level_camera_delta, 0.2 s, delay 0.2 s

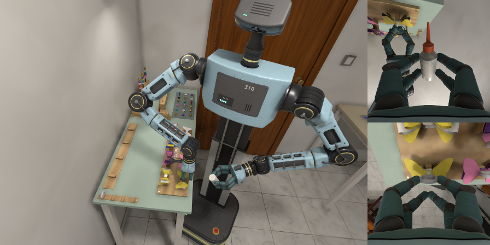R 75 882 609, 0 100 0, 8 0 100, 30, tips 18 -23 131, 19 23 131, -19 4 131, -19 -8 131. L 204 793 531, -93 31 -21, 22 0 -98, 27, tips 19 21 131, 19 -22 131, -19 -22 131, -19 21 131. Base. Camera 963, 4 65 76, 100 -7 0

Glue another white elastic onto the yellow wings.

R500509500499500499485t500503499i500494498m500495498r500505498 L500500500500500500485t500496499i503507498m501507498r500493498 B500500500
